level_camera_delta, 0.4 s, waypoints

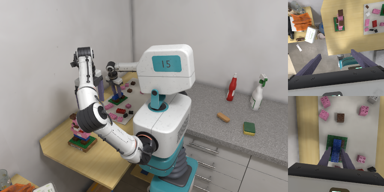R -208 952 1475, 10 99 13, 81 0 -59, 40. L -244 626 874, 0 100 0, 46 0 89, 128. Base. Camera 1004, 0 55 84, 100 0 0

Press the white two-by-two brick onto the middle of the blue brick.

R498487496500500500506 L500500499 B500500500
